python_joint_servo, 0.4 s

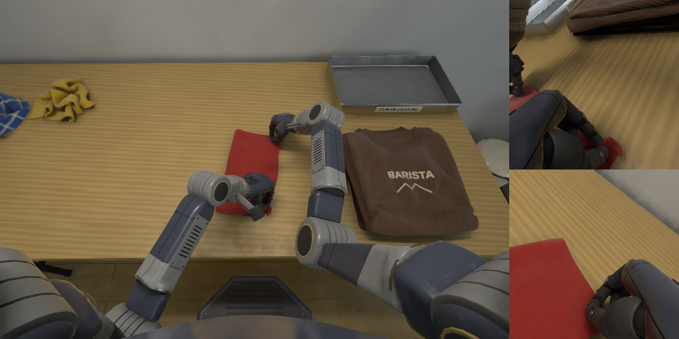R joints -26 33 37 63 13 -66 -33, 584 -66 820, -11 22 -97, 91 42 0, 0, tips 16 53 121, 16 61 124, 7 44 70, -10 40 62, -21 40 55. L joints -37 -2 11 99 23 -64 -15, 364 -31 820, -16 -18 -97, -74 67 -1, 0, tips 17 -39 123, 16 -54 125, 6 -44 66, -9 -40 58, -21 -39 53. Torso joints 639. Base. Head 0 60. Camera 99 0 1483, 50 0 -87, 0 -100 0
right.servo_j([-0.452, 0.575, 0.640, 1.092, 0.223, -1.144, -0.581])
right.gripper.move(0.000)
right.move_thumb(0.016, 0.053, 0.121)
right.move_index(0.016, 0.061, 0.124)
right.move_middle(0.007, 0.044, 0.070)
right.move_ring(-0.010, 0.040, 0.062)
right.move_little(-0.021, 0.040, 0.055)
left.servo_j([-0.644, -0.028, 0.188, 1.724, 0.404, -1.124, -0.261])
left.gripper.move(0.000)
left.move_thumb(0.017, -0.039, 0.123)
left.move_index(0.016, -0.054, 0.125)
left.move_middle(0.006, -0.044, 0.066)
left.move_ring(-0.009, -0.040, 0.058)
left.move_little(-0.021, -0.039, 0.053)
torso.move(0.639)
base.move(0.000, 0.000, 0.000)
head.move(0.000, 1.050)

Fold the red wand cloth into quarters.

right.servo_j([-0.466, 0.588, 0.627, 1.139, 0.203, -1.192, -0.538])
right.move_thumb(0.018, 0.063, 0.114)
right.move_index(0.019, 0.046, 0.117)
right.move_little(-0.021, 0.040, 0.056)
left.servo_j([-0.631, -0.016, 0.197, 1.781, 0.402, -1.197, -0.253])
left.move_thumb(0.020, -0.073, 0.104)
left.move_index(0.024, -0.017, 0.102)
left.move_middle(0.006, -0.045, 0.063)
left.move_ring(-0.010, -0.042, 0.056)
left.move_little(-0.021, -0.041, 0.051)
head.move(-0.001, 1.051)
